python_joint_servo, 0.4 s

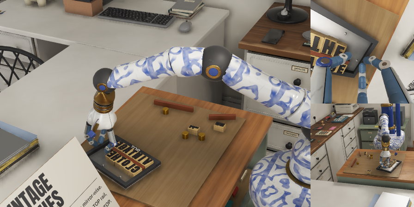R joints -19 54 -3 57 -3 57 34, 696 182 56, 22 -1 -97, 94 -26 22, 24, tips 0 -38 146, 10 6 146, -10 6 147. Torso joints 508. Base. Camera -111 1139 988, 44 -72 -54, -87 -50 -5
arm.servo_j([-0.328, 0.939, -0.044, 0.995, -0.050, 0.995, 0.589])
arm.gripper.move(0.024)
arm.move_thumb(0.000, -0.038, 0.146)
arm.move_index(0.010, 0.006, 0.146)
arm.move_middle(-0.010, 0.006, 0.147)
torso.move(0.508)
base.move(0.000, 0.000, 0.000)

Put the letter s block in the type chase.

arm.servo_j([-0.270, 0.947, -0.024, 0.941, -0.050, 1.028, 0.487])
arm.move_thumb(0.000, -0.037, 0.147)
